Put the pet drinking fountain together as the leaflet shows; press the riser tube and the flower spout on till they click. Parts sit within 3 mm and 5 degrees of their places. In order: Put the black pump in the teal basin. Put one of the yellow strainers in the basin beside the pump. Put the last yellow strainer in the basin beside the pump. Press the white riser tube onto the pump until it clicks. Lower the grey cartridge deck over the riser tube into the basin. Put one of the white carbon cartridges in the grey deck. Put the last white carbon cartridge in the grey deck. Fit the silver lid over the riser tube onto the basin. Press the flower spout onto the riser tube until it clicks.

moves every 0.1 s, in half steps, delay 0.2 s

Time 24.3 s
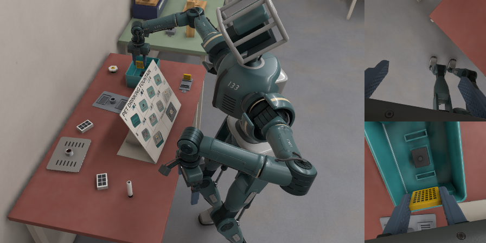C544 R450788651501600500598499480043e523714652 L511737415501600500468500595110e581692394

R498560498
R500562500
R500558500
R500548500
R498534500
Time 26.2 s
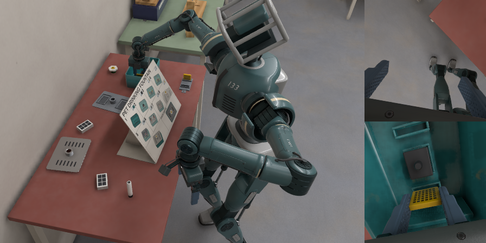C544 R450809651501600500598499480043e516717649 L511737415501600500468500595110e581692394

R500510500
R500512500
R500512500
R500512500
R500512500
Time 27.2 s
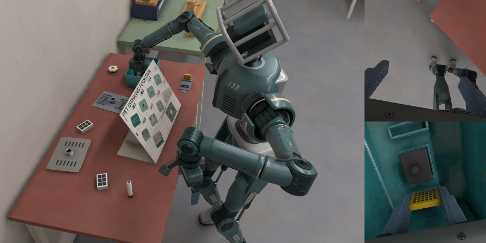C544 R451813651500600501598500480043e514718648 L511737415501600500468500595110e581692394

hold
hold
hold
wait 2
R500474500
R500446500
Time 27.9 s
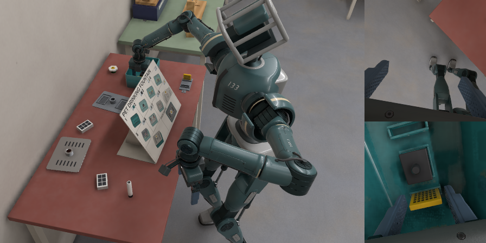C544 R451813651501600500598499480059e514718648 L511737415501600500468500595110e581692394

R504420500
R512406501500500500509
R548418506e573486523
R584444510e597490524
R606470512e609486517
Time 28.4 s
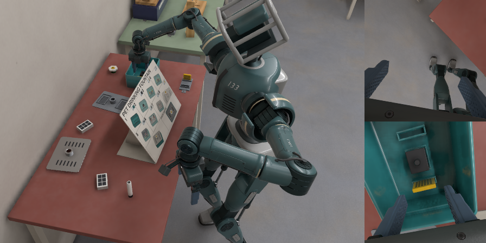C544 R453795651501600500598499480059e526714653 L511737415501600500468500595110e581693395

R612488513500498500500e610484509
R615504515e604486500
R612514513e598484492
R612522513500500498500e593484486
R611524515
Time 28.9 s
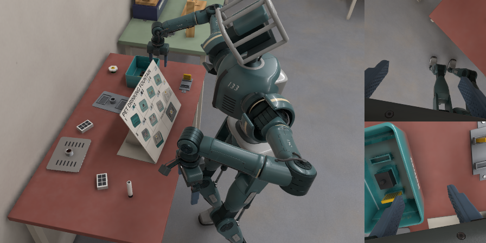C544 R479789654500600501598500481068e550711655 L511737415501600500468500595110e581692395

R607528515
R600528512500498500500e577488471
R578524509
R554516506
R528508503
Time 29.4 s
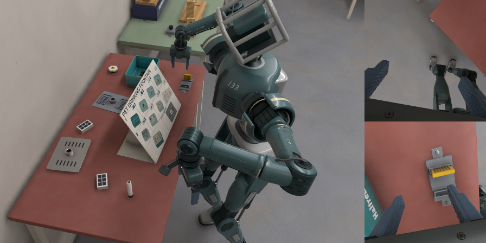C544 R510797658500600501598500482068e577706648 L511737415501600500468500595110e581693395

R508504500
hold
hold
R500516502
R502536502500502498500
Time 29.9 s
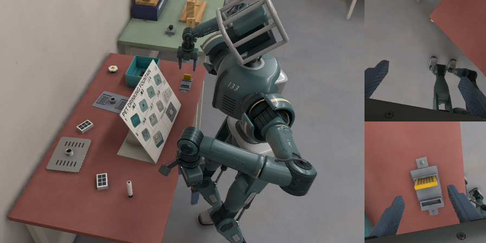C544 R515798658501600500598500482068e579705647 L511737415501600500468500595110e581693395

R500552500e482526511
R500558500500502500487
R500550500
R502536500
R500518500
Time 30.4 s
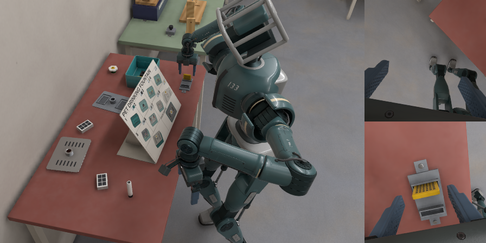C544 R516810658501600500598499480064e574710649 L511737415501600500468500595110e581693395

hold
R500500500
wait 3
R500500500500500500484
hold
hold
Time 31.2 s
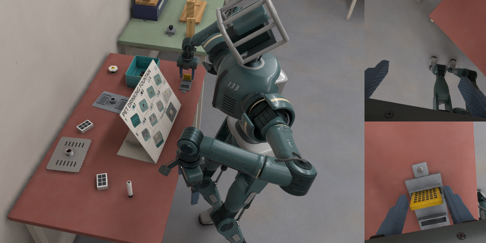C544 R516813658501600500598499480055e573711650 L511737415501600500468500595110e581693395

hold
hold
hold
R500500500500500500495
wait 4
R498472504
R493442514500502500500e520482491
R478424541500512502500e510486494
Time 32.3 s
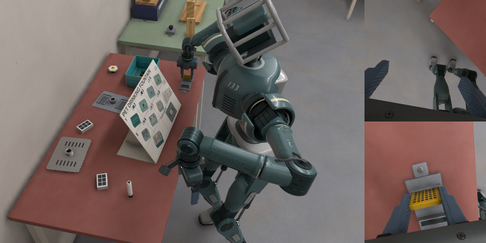C544 R516813658501600500598499480043e573711650 L511737415501600500468500595110e581693395

R463422569500522502500e490494504
R452428588500526500500e467498513
R450438590500526500500e457504516
R461454574500522500500e457500514
R472468553500516502500e466498511
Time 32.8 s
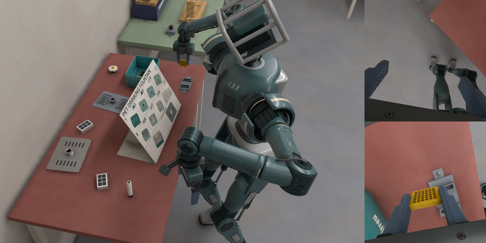C544 R507793675501600500594499465043e570709651 L511737415501600500468500595110e581693395

R485484527e482500505
Re496504502
hold
hold
hold
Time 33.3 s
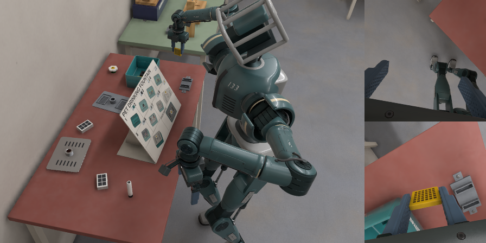C544 R502787685501600500590500456043e565709652 L511737415501600500468500595110e581693395

hold
B500498505
B500492518
B501484535
B502478550
B503474559
